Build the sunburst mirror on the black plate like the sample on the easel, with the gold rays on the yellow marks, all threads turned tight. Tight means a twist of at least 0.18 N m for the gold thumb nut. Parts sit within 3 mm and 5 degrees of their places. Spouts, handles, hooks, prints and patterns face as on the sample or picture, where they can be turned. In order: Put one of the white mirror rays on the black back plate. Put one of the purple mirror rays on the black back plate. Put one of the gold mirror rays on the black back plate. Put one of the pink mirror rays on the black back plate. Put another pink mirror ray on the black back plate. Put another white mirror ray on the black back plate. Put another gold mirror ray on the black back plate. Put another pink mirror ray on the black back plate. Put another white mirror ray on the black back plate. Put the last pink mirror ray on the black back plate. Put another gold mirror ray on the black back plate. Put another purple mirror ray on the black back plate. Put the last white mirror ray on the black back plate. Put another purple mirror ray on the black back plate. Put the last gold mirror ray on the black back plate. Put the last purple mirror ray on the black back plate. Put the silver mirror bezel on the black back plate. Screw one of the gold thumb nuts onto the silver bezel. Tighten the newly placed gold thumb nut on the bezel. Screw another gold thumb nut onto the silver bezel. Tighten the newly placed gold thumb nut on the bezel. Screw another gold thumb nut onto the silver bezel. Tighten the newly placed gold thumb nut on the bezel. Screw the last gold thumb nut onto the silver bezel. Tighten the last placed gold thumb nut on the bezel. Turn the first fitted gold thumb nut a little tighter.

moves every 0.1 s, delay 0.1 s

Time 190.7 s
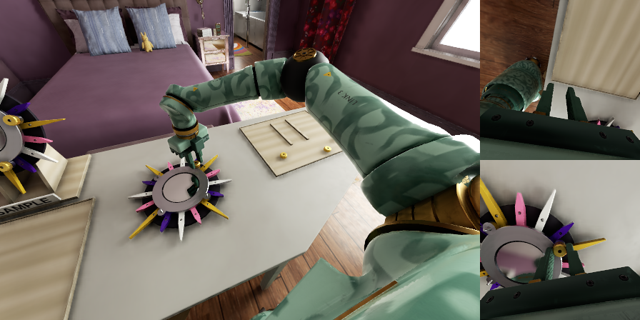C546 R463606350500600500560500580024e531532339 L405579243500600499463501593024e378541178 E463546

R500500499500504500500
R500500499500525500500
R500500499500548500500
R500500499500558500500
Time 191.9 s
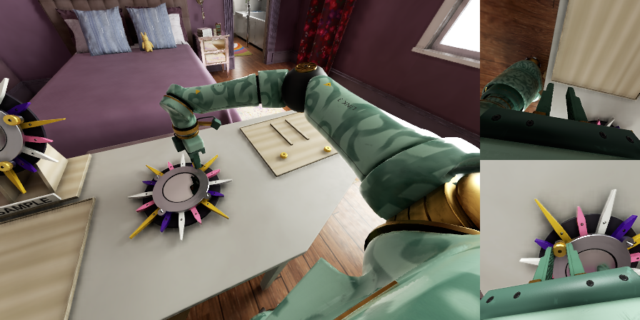C546 R463606350500600500534500406024e533539340 L405579243500600499463501593024e378541178 E463546

R501500499500559500500
R501500499500560499500
R501500499500559499500
R501500499500559500500
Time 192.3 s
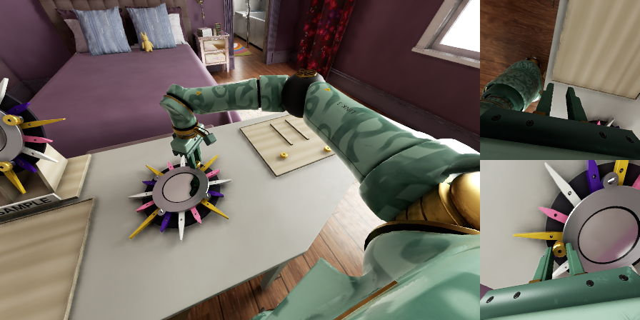C546 R462607350500600500447500415024e534542340 L405579243500600499463501593024e378541178 E463546

R501500498500559500500
R501500498500559499500
R501500498500559499500e500513499
R500500498500559500500
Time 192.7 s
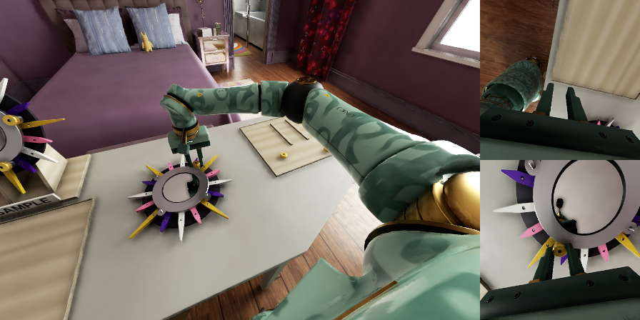C546 R463606350500600500401500488024e534546340 L405579243500600499463501593024e378541178 E463546

R500500498500559500500
R500500498500559500500
R500500498500559500500
R499500498500559500500
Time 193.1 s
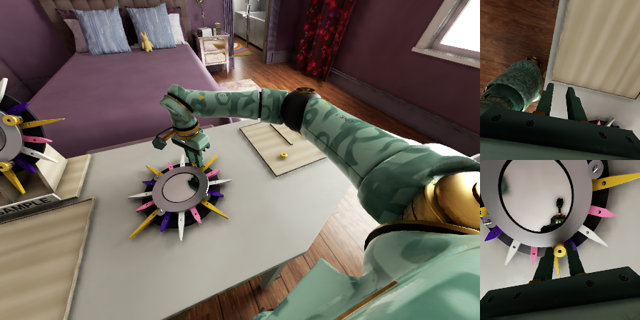C546 R463607350500600500429500570024e535551339 L405579243500600499463501593024e378541178 E463546

R499499498500559500500
R499499498500559500500
R499499499500559500500
R499499499500559501500
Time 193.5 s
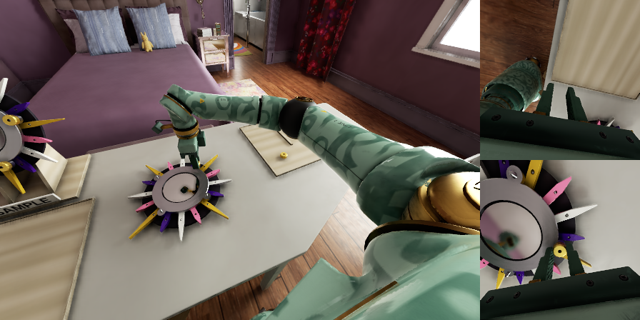C546 R463607350501600500510500599024e534556338 L405579243500600499463501593024e378541178 E463546

R499499499500555501500
R499499499500534501500
R499499499500512501500
hold
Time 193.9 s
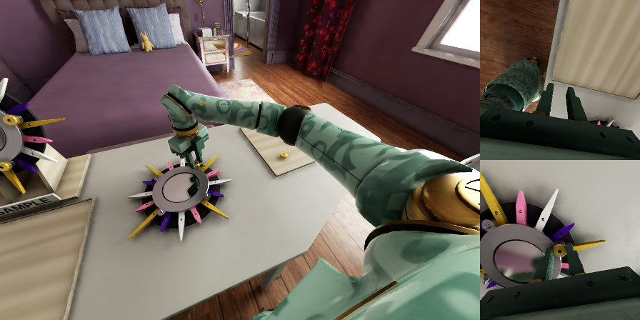C546 R463607350501600500560500580024e534559337 L405579243500600499463501593024e378541178 E463546

hold
R499499500500500501511
hold
R500500499500495500500
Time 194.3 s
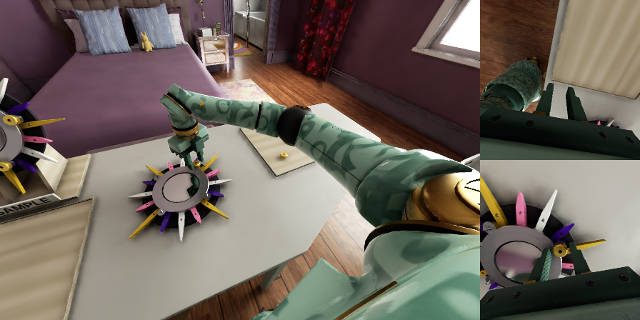C546 R463607350500600500560500580035e534559337 L405579243500600499463501593024e378541178 E463546

R500500499500475500500
R500499500500453500500
R500499500500443500500
R501499499500441500500
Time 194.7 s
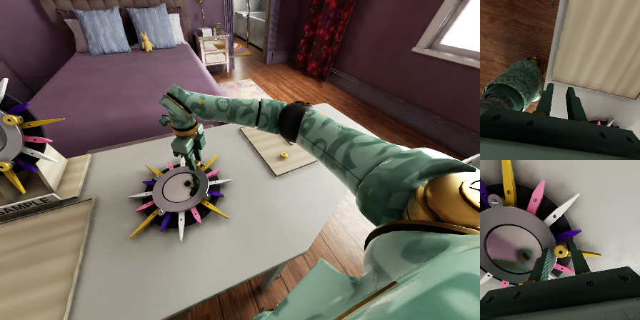C546 R463607350500600500505500600035e534555338 L405579243500600499463501593024e378541178 E463546

R501499500500441500500
R500499500500441500500
R500499500499441500500
R501499499499441500500
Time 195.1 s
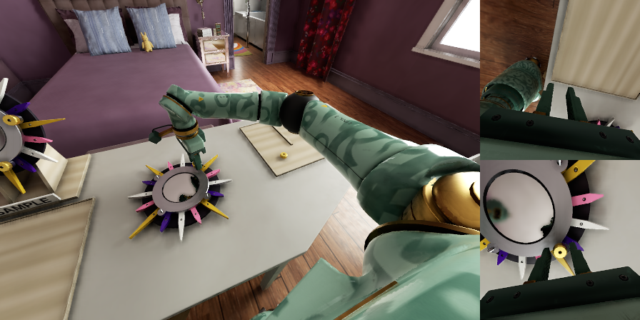C546 R463607350500600500425501566035e534550339 L405579243500600499463501593024e378541178 E463546

R501499499500441500500
R500499500500441500500
R500499500500441500500
R500499500500441501500
